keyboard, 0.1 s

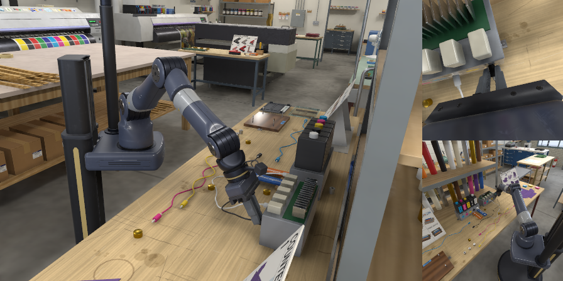R 146 523 775, 45 87 -21, -43 0 -90, 13. Base. Camera 585, 1 37 93, 100 -4 0

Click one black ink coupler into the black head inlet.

> z15
